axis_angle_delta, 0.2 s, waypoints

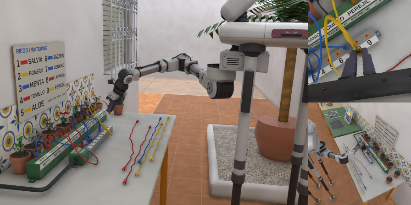R 833 -29 155, 47 -9 -88, -18 -98 1, 13. Base. Camera 89 1435 592, 31 -92 -23, -95 -32 2

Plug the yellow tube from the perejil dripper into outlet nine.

position: 2.1 -2.4 -2.6; rotation: -0.06 -0.85 0.52 9.6; gripper: 0.0
base: 0.0 0.0 0.0
